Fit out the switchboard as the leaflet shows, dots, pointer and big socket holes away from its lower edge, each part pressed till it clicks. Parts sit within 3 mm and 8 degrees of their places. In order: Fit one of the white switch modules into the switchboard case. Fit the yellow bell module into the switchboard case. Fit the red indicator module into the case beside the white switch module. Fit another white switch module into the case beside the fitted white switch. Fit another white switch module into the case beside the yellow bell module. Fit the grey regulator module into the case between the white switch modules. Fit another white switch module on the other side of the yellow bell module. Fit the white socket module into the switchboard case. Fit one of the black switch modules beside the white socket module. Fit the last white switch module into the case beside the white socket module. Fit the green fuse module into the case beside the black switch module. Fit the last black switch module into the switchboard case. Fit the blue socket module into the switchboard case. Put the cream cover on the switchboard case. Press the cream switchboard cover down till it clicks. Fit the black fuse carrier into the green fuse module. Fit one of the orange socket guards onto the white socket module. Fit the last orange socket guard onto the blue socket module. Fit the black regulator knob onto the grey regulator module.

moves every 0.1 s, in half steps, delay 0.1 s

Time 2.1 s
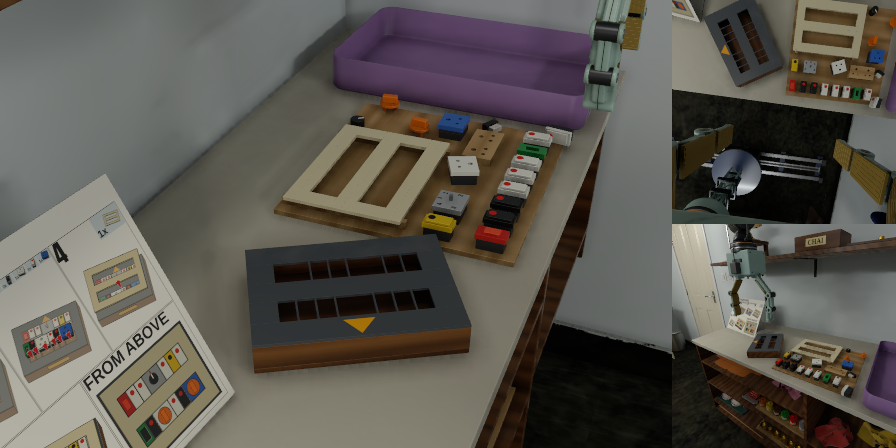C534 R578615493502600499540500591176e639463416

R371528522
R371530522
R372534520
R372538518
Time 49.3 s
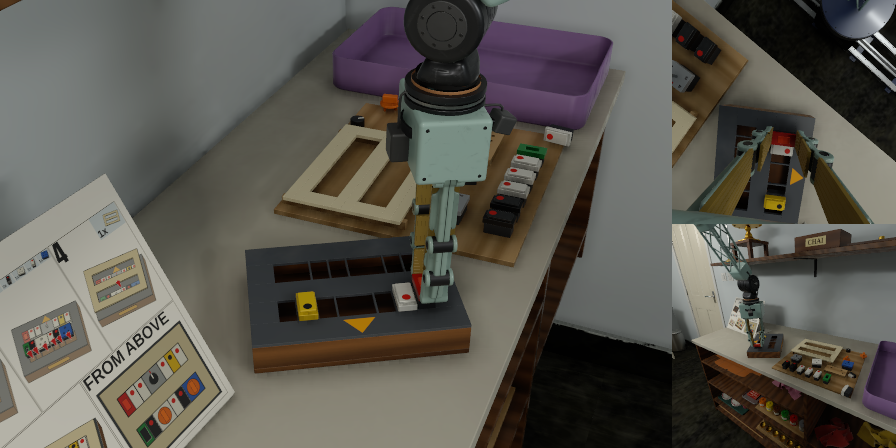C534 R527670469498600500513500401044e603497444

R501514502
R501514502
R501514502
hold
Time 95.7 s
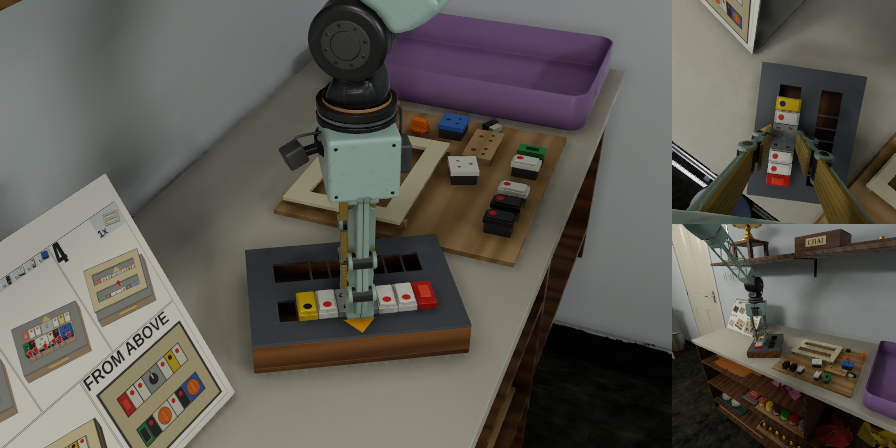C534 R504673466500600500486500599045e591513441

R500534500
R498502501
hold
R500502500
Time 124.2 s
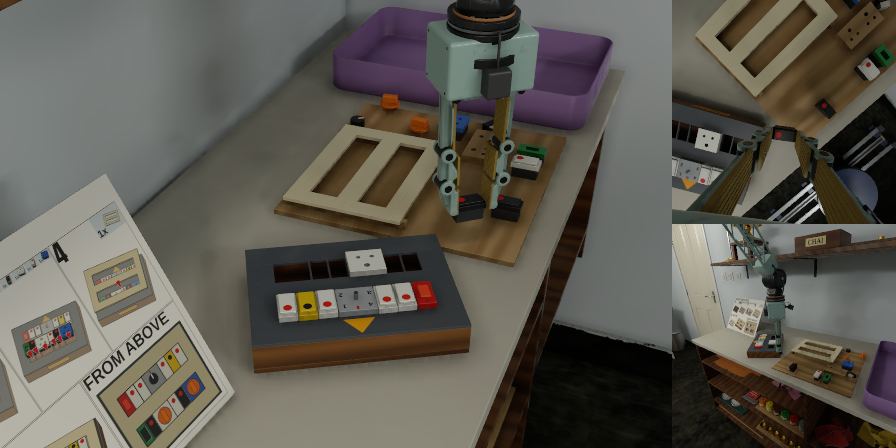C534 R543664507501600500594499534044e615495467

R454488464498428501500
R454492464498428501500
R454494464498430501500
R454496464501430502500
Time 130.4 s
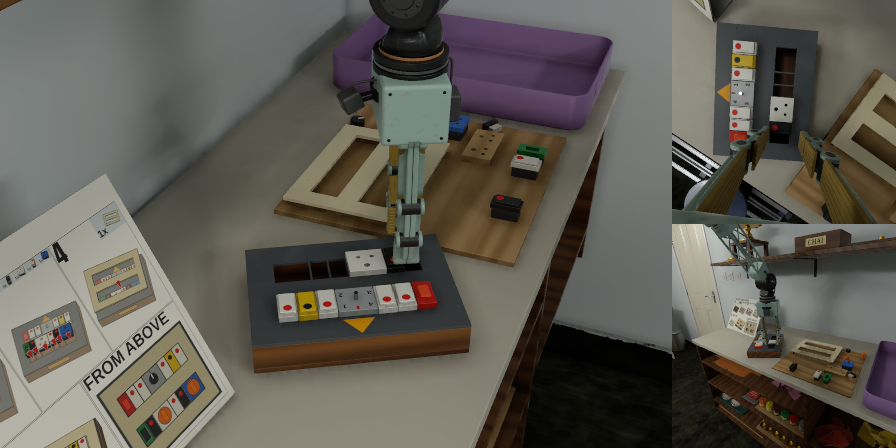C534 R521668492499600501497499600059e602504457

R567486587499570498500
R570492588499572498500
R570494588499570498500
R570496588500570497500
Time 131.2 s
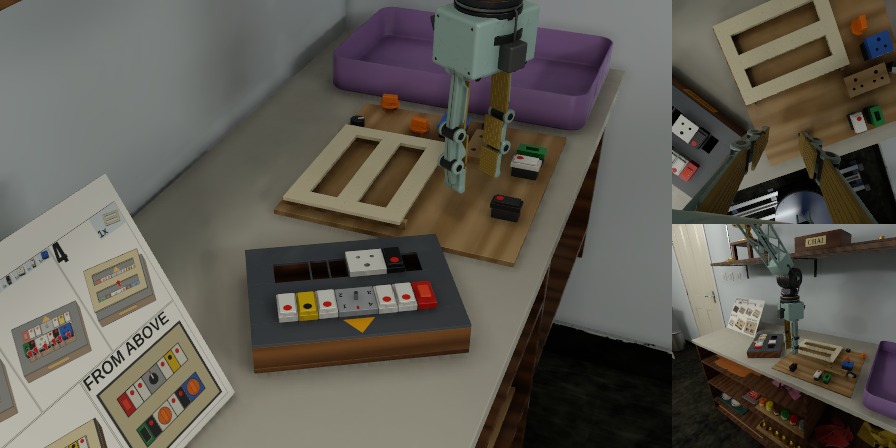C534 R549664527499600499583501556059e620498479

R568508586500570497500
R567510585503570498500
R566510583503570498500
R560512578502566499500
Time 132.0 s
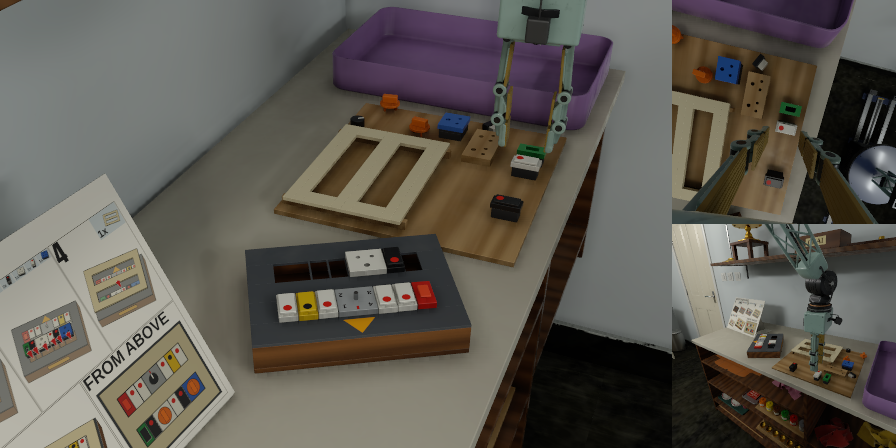C534 R574669559499600499594500467059e634502500

R502516503
R499512498
hold
hold
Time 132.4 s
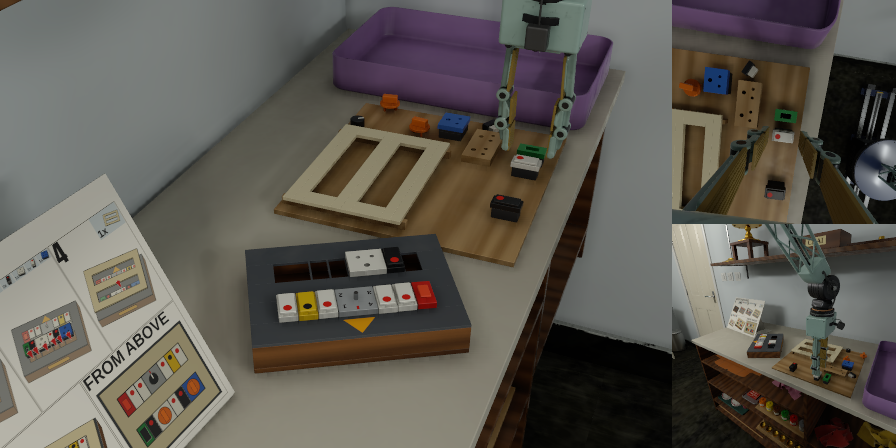C534 R575672561500600500592500462059e634504501

R500500500
hold
hold
R500510500
R498520501
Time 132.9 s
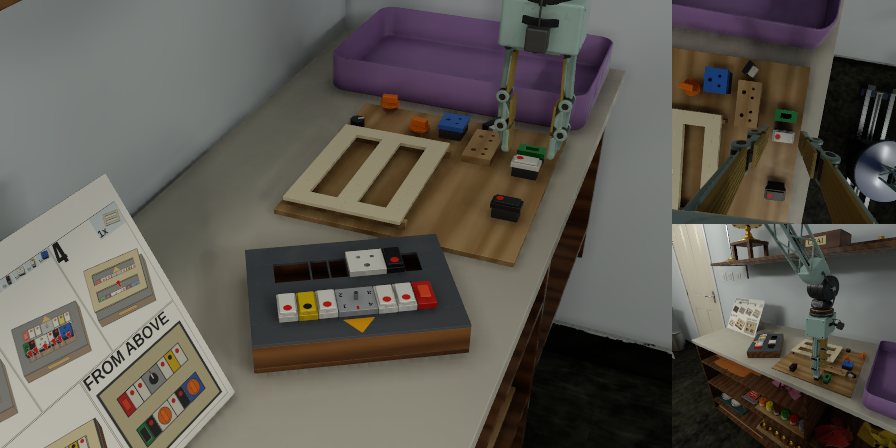C534 R575672561500600500592500462059e633504501

R498528501498500501500
R500524500
R500516500
hold
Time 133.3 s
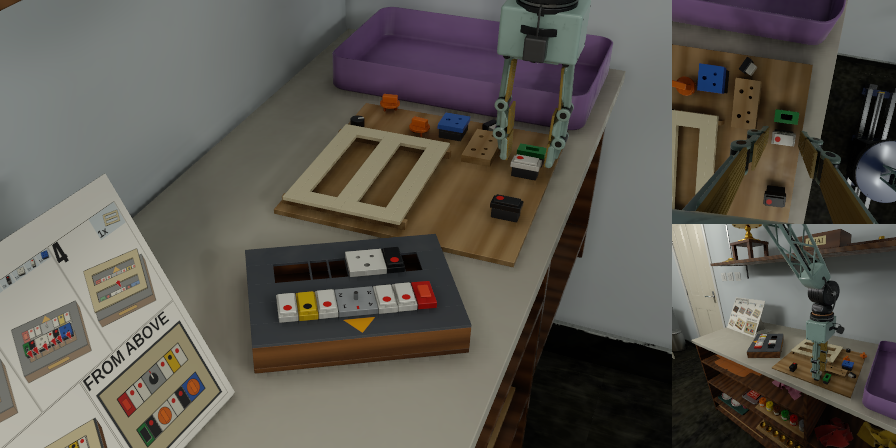C534 R575677561500600499592500462059e632507503

hold
hold
R500500500500500500477
hold
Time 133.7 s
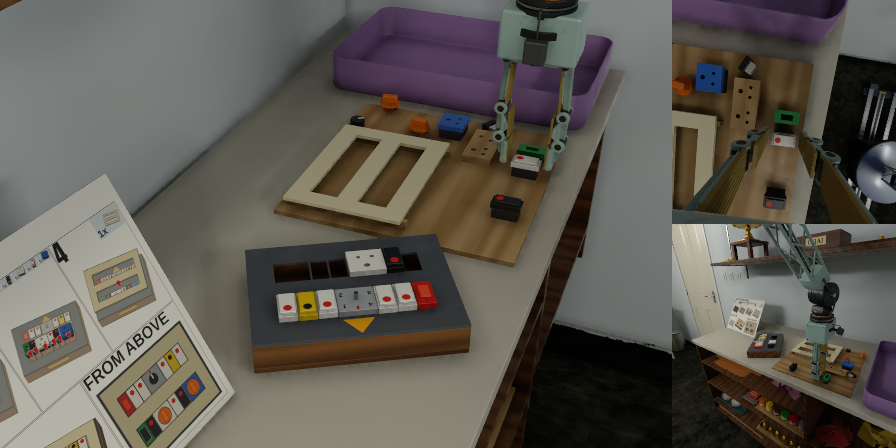C534 R575678561500600499592500462059e632508503

hold
hold
hold
hold
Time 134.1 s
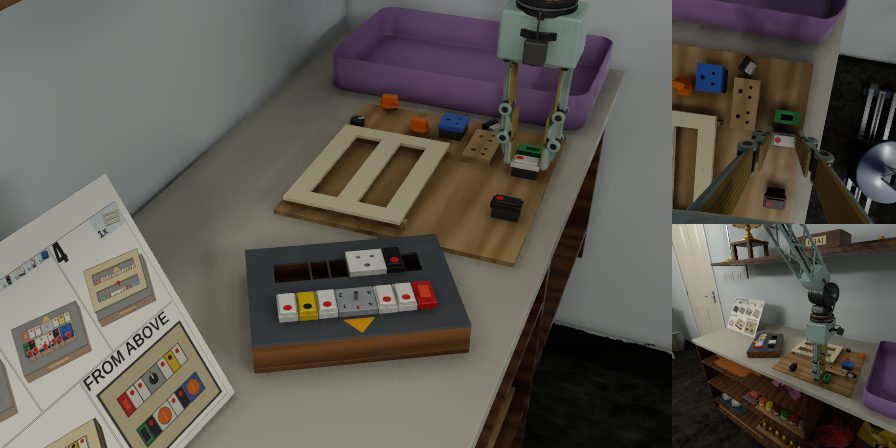C534 R575678561500600499592500462045e632508503

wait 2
R498484497500498500500
R489466488500494500500
R464452464500478500500
R439456441500458497500
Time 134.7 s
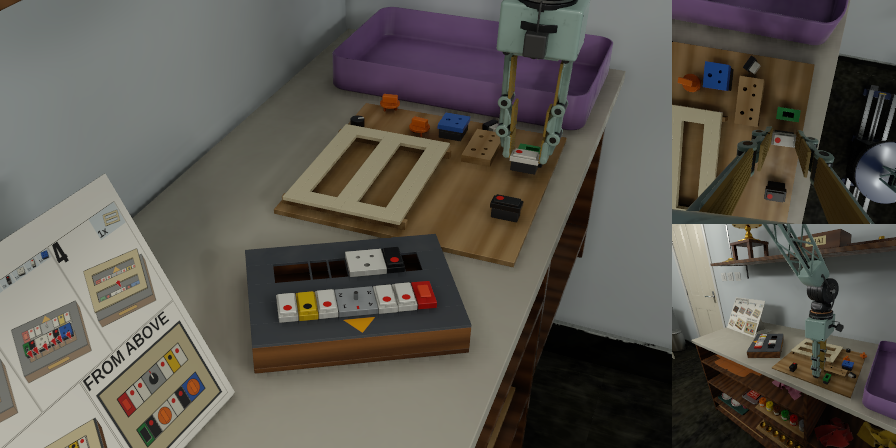C534 R574673560499600500594501465044e633505502

R418462419500442497500
R409468410499432498500
R404476407498428501500
R402480408498428501500
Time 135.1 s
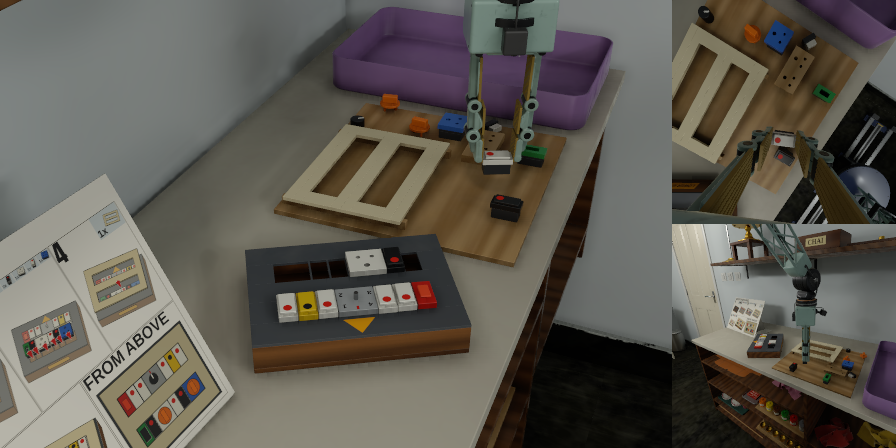C534 R557666543501600500600499508044e625501490

R405484408498428501500
R406488410498428501500
R408490409497428502500
R408492409497428502500
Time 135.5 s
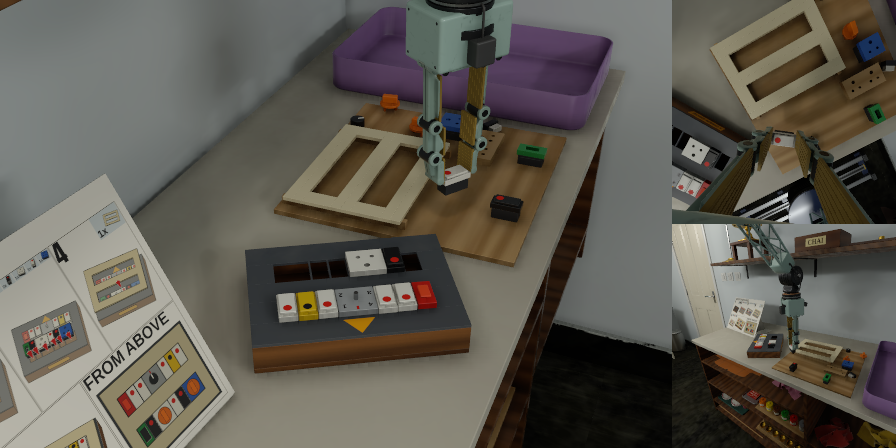C534 R537662524502600501582498557044e614502477

R408492409498428501500
R406494410498430501500
R408496412498430501500
R409502413497428502500
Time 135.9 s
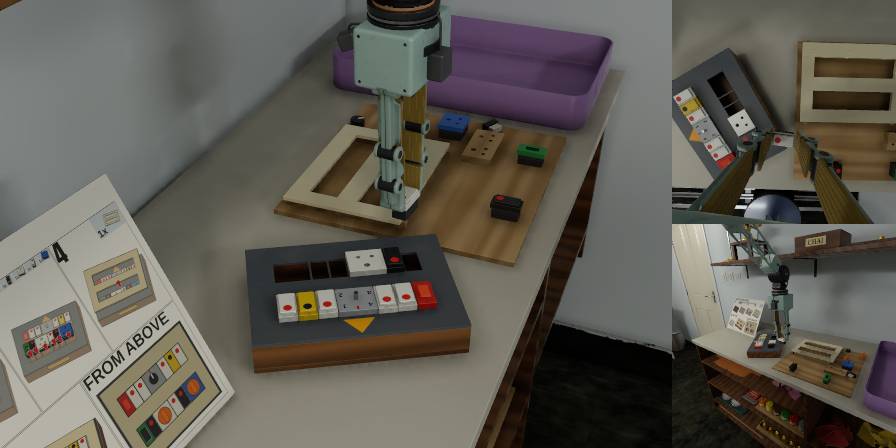C534 R518660505502600501543499590044e604507465

R413504415498432504500
R422506421498438504500
R439510441500452503500
R460514462500468503500
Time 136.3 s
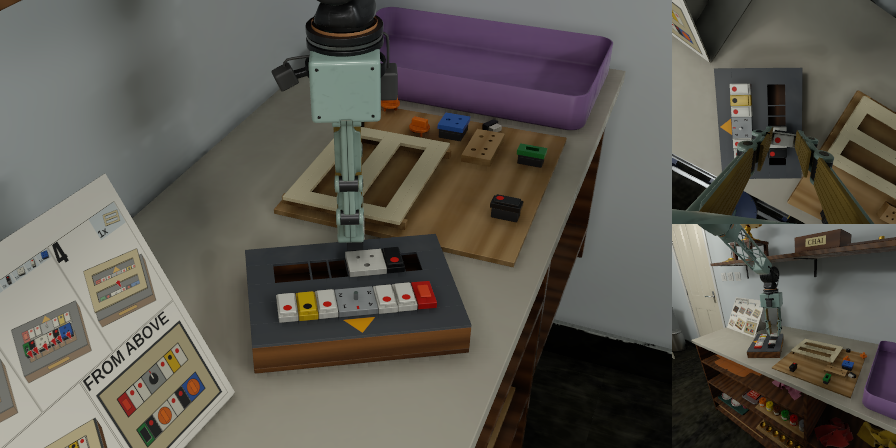C534 R501661488502600501497499600044e595515454

R480518483498484504500
R494516495
R500512500
R501508502
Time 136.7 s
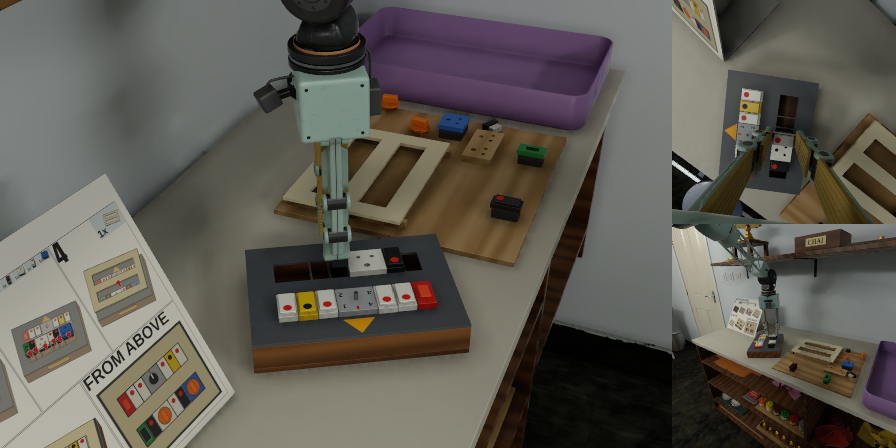C534 R497665485501600501486500599044e591519451

hold
hold
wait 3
R500504500
R501508502500502500500
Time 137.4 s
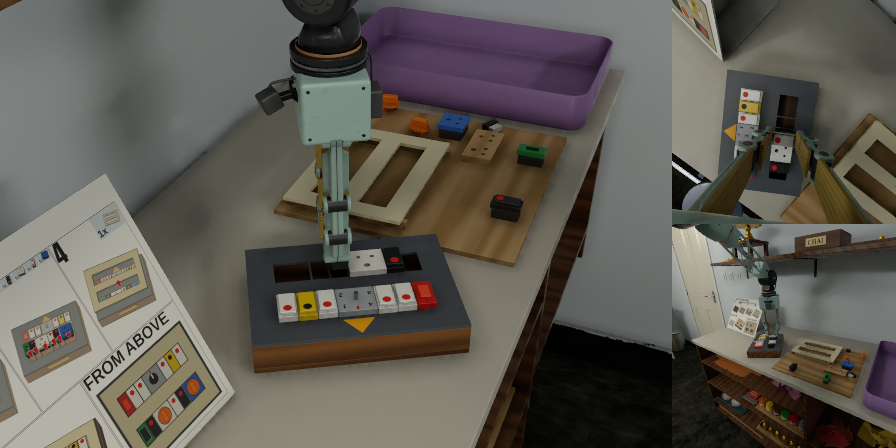C534 R497665485501600500486500599044e591519451

R501512502
R500512500
R500512500
R500512500
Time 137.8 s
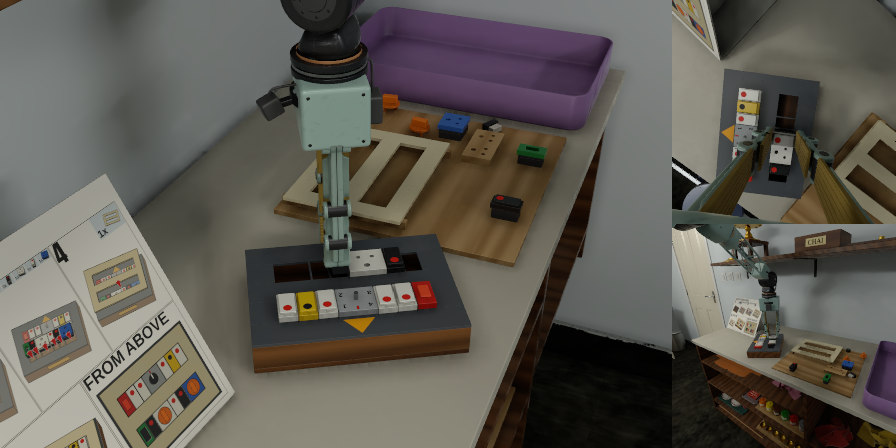C534 R497668485501600500487500599044e591520451

R500510500
R500510500
R500514500
R501514502
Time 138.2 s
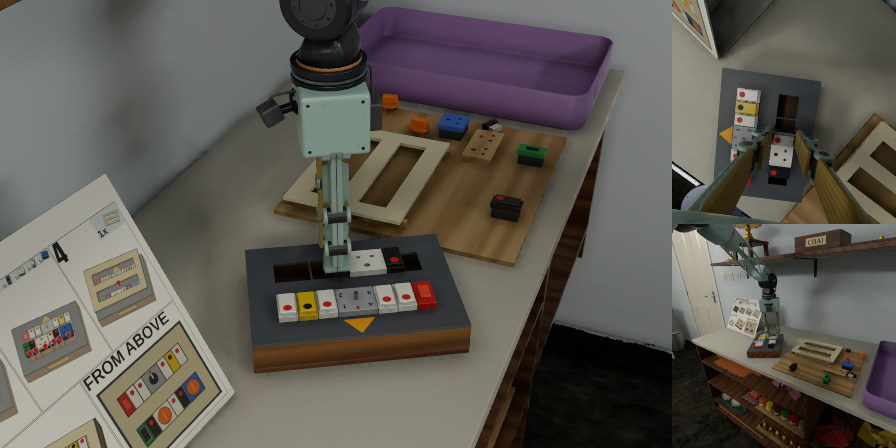C534 R497670485501600500487500599044e590522451

R503512500
R502514499
R502512499500500500500
R502516499
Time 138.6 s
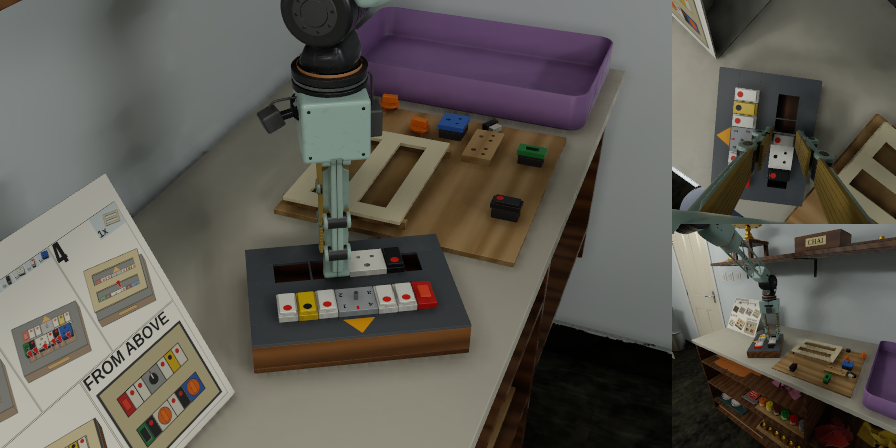C534 R497672485500600500487500599044e590523452

R503518500
R501522502
R501524502
R502524499
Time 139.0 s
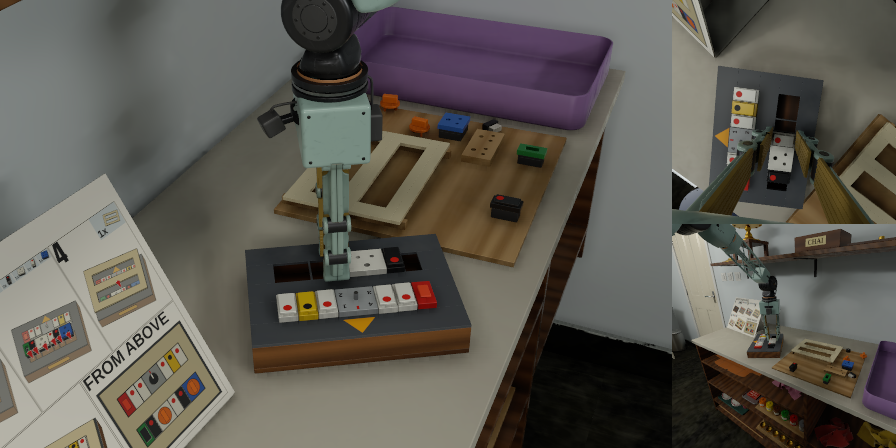C534 R497673485500600500487500599044e589524452

R502528499
R502532499
R503534500
R498502501
R500502500
hold
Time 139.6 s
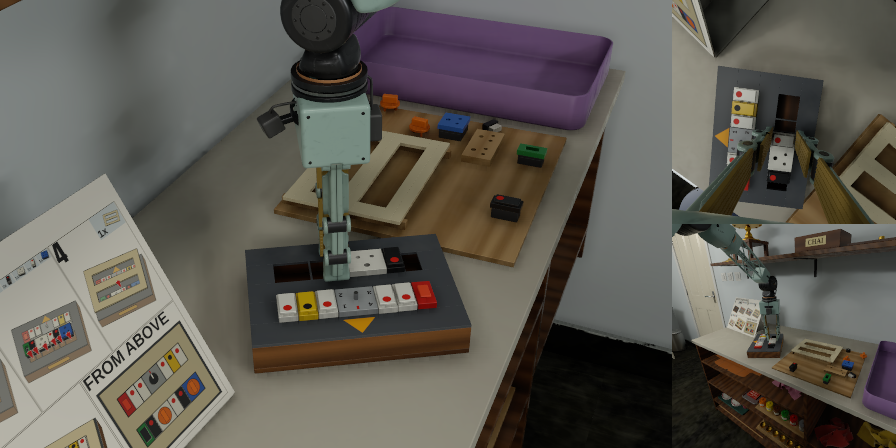C534 R497673485501600500487500599044e589524452

hold
hold
hold
R500504500500500500514
R503504500
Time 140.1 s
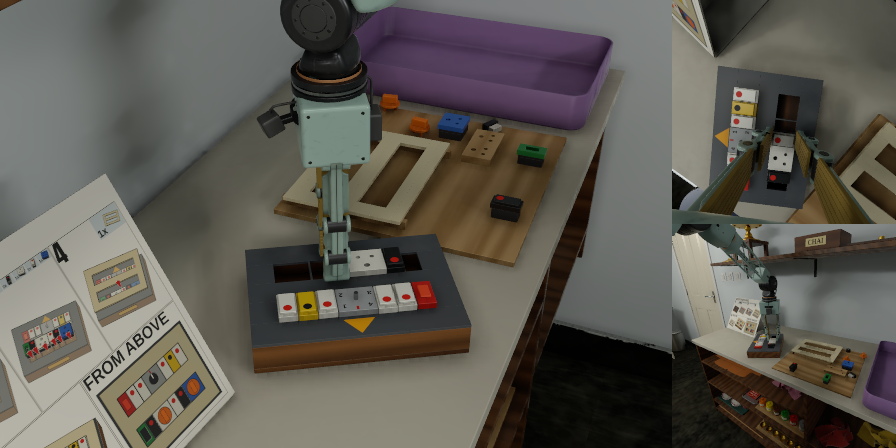C534 R497673485501600500487500599044e589524452

hold
R500498500
hold
R500498500
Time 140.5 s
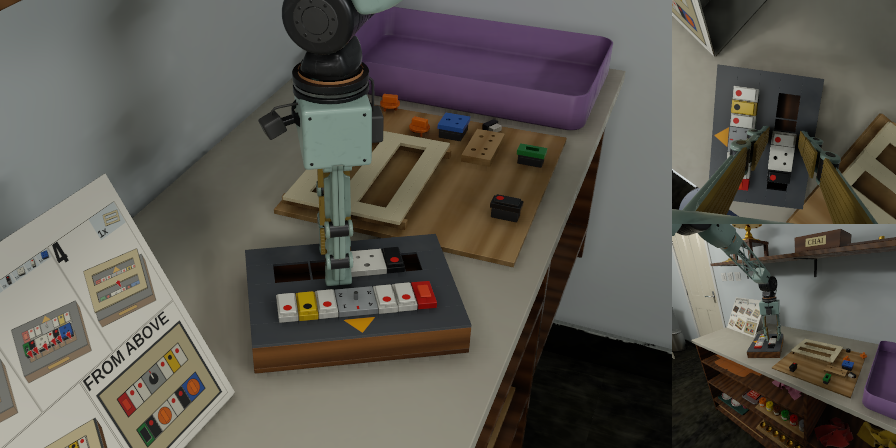C534 R497673485501600500487500599059e589524452

R501494502
R502484503
R504472505500502500500
R521456522500512500500
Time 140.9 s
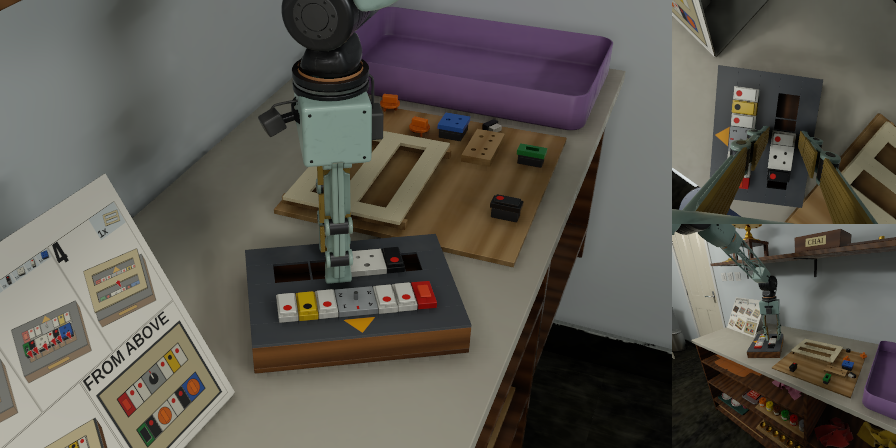C534 R497672485500600500487500599059e590523452

R543444545500528500500
R568448572498544501500
R580462585498554501500
R589478594499562498500
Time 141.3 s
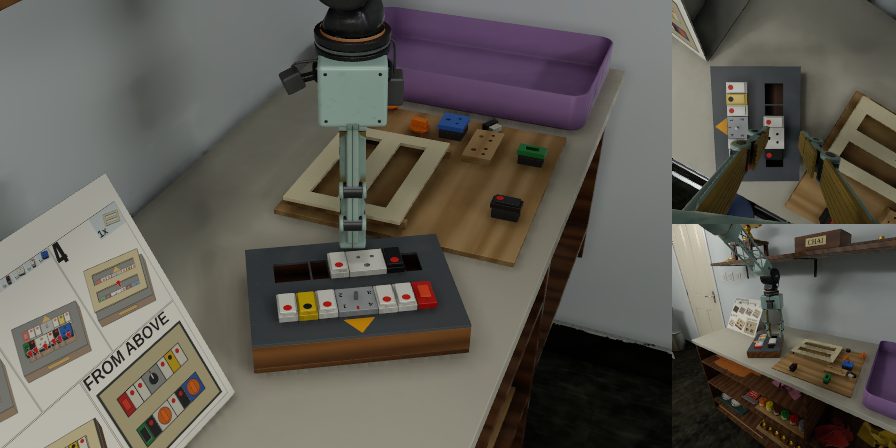C534 R505662493499600501505499600059e597512456

R592486594498566497500
R590494595499566498500
R591500597500566497500
R590502595500566497500
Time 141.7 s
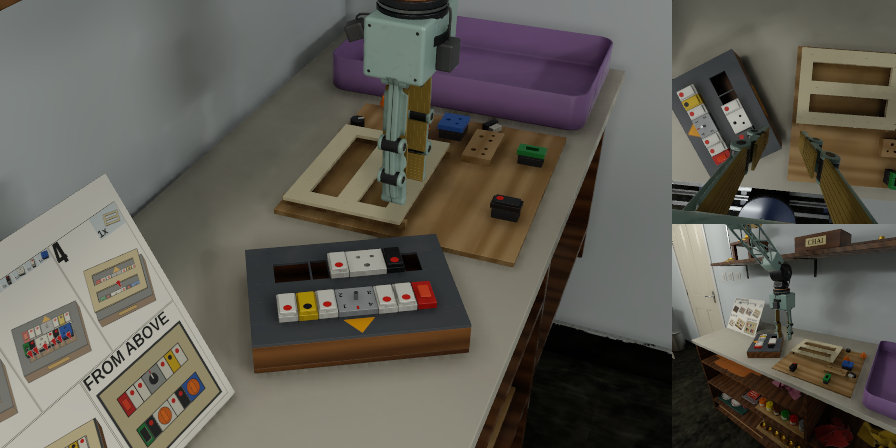C534 R524659513499600500549501587059e608504468

R592506594500566497500
R593512596500566497500
R590512595500566497500
R590512595502566496500
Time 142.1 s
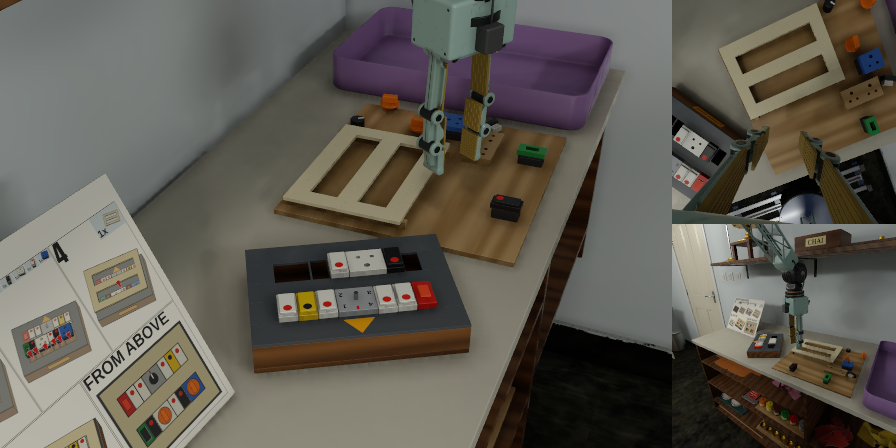C534 R543660533499600499584501554059e618501481

R589516594502566496500
R589520594502566499500
R590522595502566499500
R585522589503562498500
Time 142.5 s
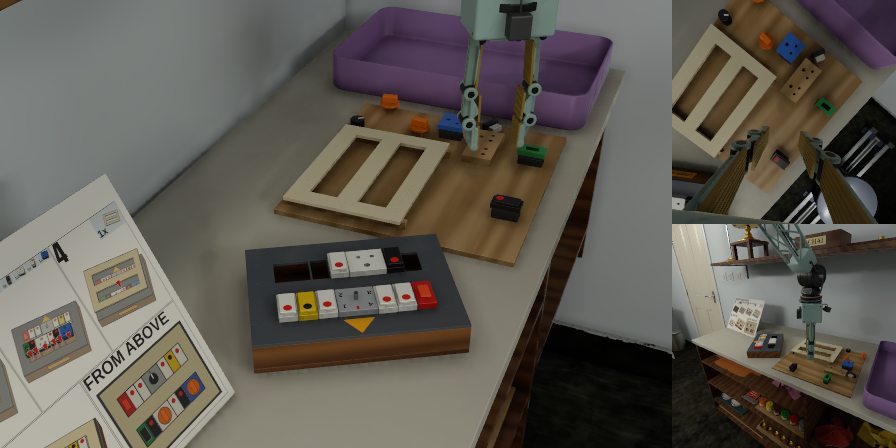C534 R561663552499600499600501508059e628501493

R576526580503556498500
R558526562503544498500
R541524542502530499500
R518520521502514499500
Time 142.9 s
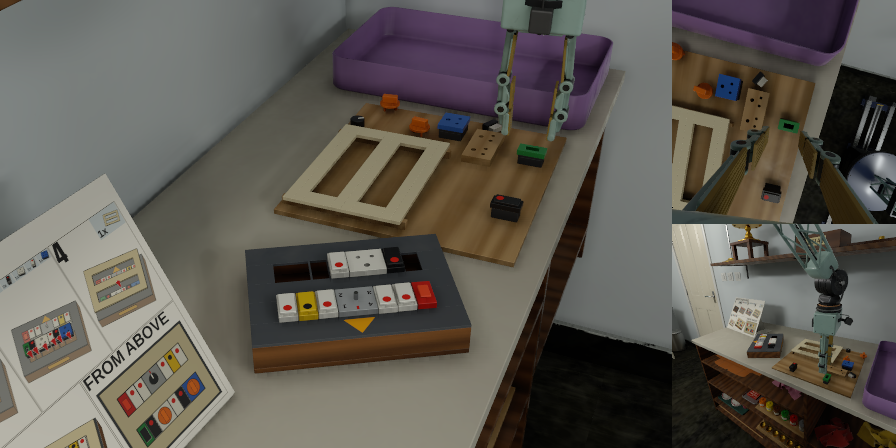C534 R577668569499600499595501468059e636504505

R506518508
R500514500
R499508498
R499502498502500499500
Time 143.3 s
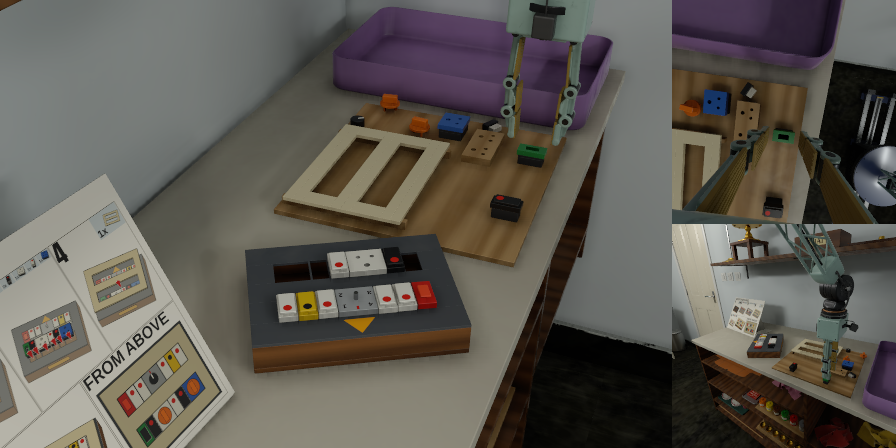C534 R580672572499600500592500462059e637507507

hold
hold
hold
R500512500
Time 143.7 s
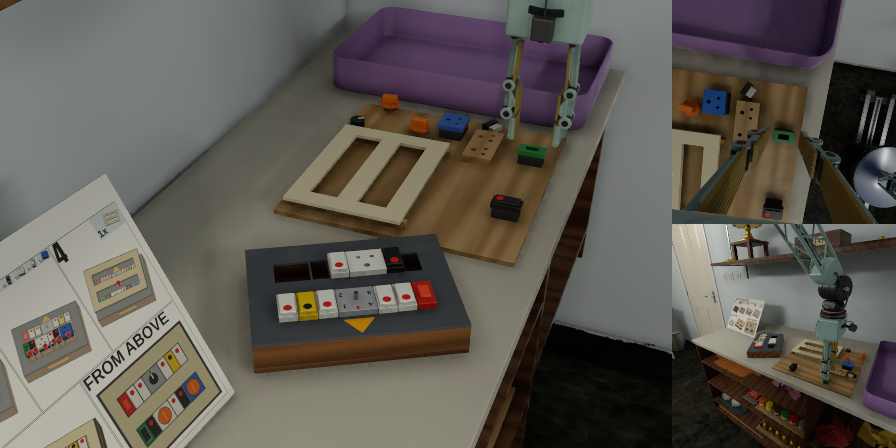C534 R579672571500600500592500462059e637507507

R499522498
R499528498
R499522498
R500514500
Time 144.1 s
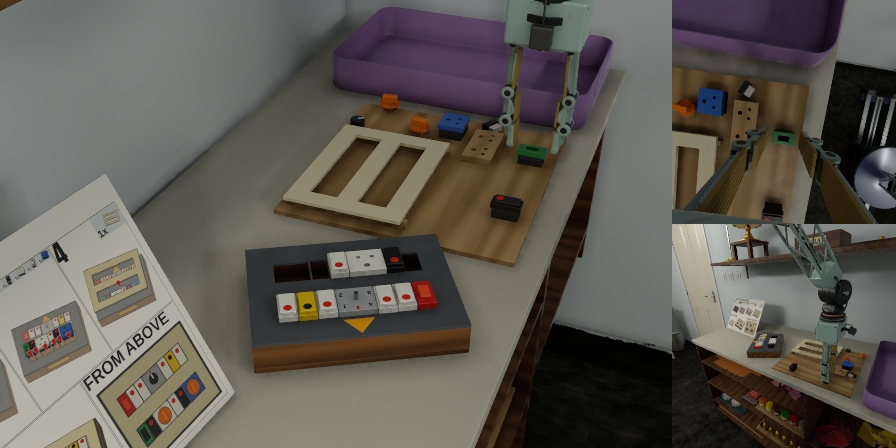C534 R579676571500600500592500462059e636509508

hold
hold
hold
R500500500500500500477
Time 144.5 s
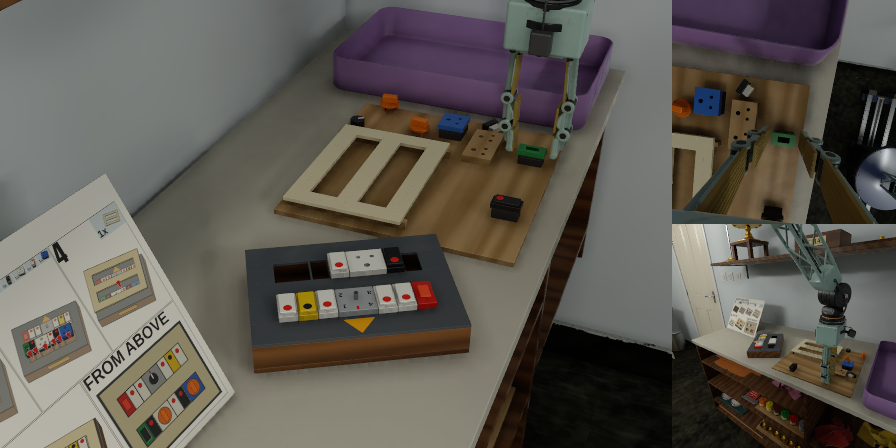C534 R579678571500600500592500462059e635511508

hold
hold
hold
hold
hold
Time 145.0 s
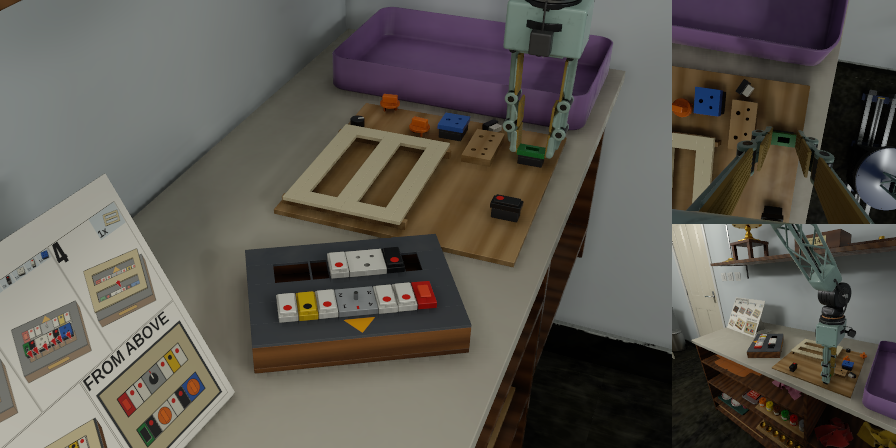C534 R579678571500600500592500462045e635510508

hold
hold
R498484497
R492466486500504500500
R475450459500514500500
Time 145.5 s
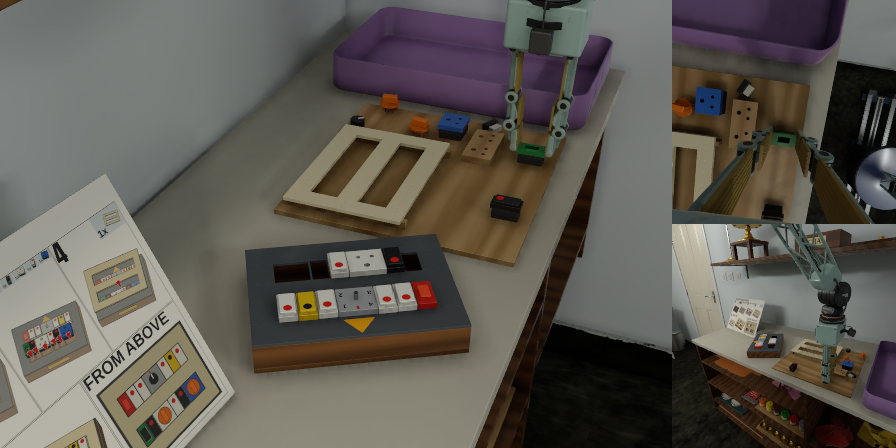C534 R579676571500600500592500462044e635510508

R453450430500522500500
R436456406500530497500
R429464393499536498500
R427474387499540498500
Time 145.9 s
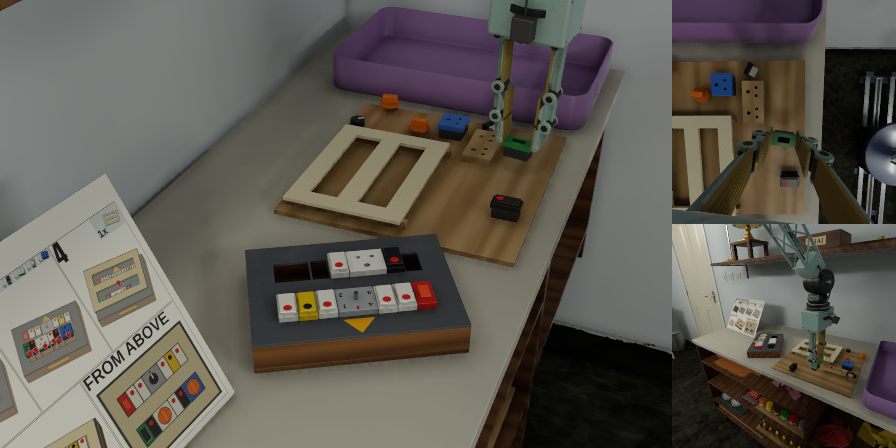C534 R569666556500600502584501446044e632501498

R425478389497540500500
R425482389496540501500
R426486386496540501500
R426490386497542502500
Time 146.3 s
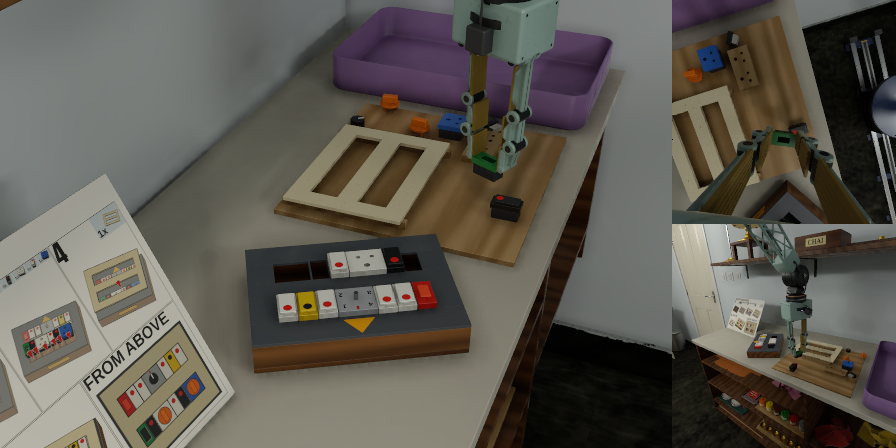C534 R554662532501600502564501424044e623496482

R426490386498542501500
R425494389498542501500
R424496387498542501500
R428500392497540502500
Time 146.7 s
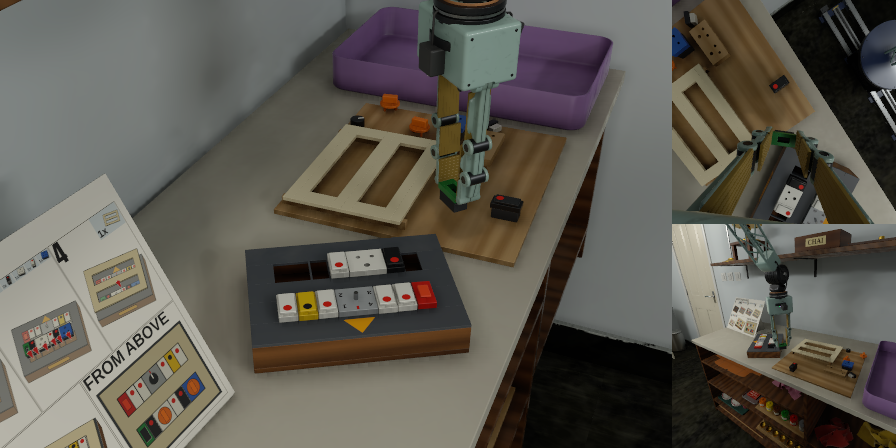C534 R538660509501600502538501408044e615495468

R435504401497536502500
R451508427497526502500
R468514449497518502500
R485518476
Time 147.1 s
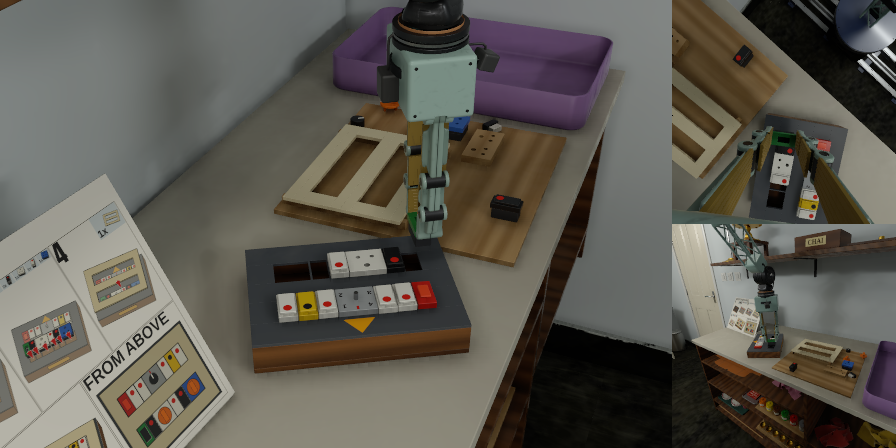C534 R526661490501600502516501401044e607498455

R495518494
R500512503498500501500
R500506503
hold
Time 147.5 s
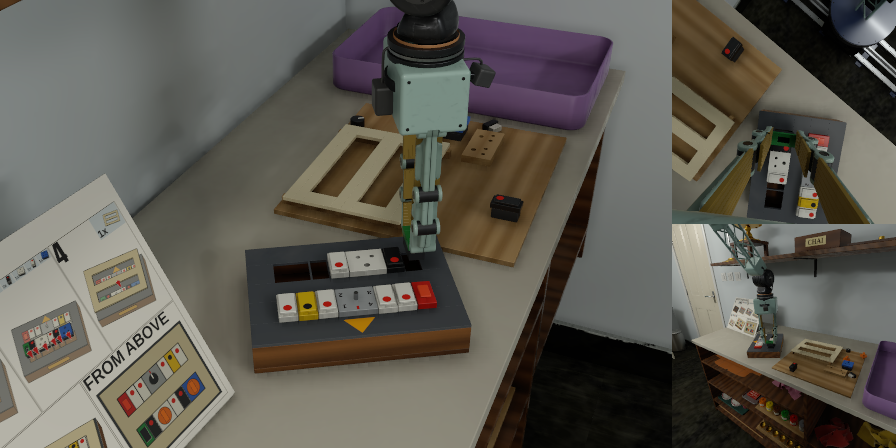C534 R525664488500600500513500401044e605500455

R500502500
hold
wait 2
R498502501
R497504502
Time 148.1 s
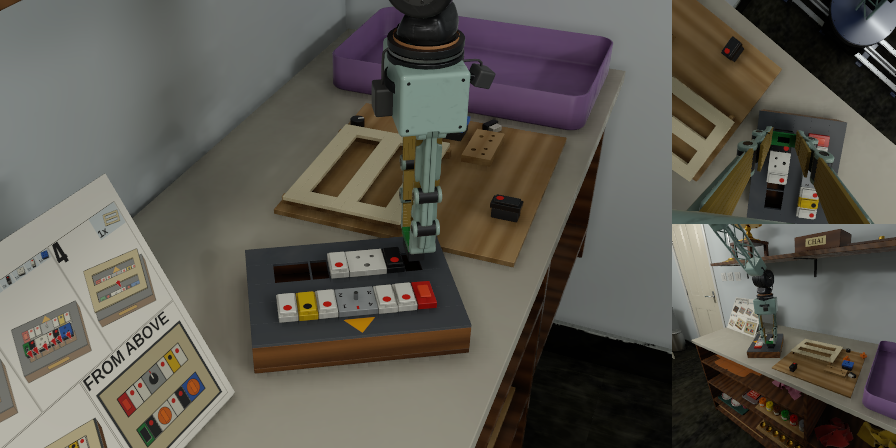C534 R525665488500600500513500401044e604500455

R497506502
R498508501
R500510500
R500512500
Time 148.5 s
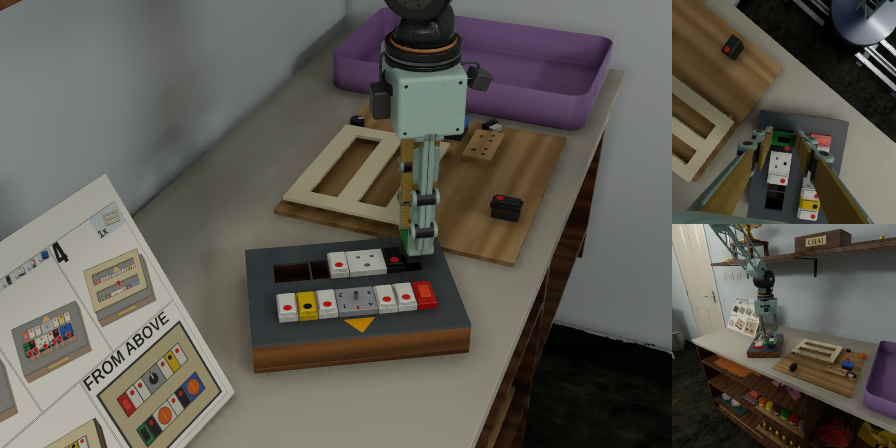C534 R524666489501600500513500401044e604501455

R500512500
R500512500
R502510499
R502510499
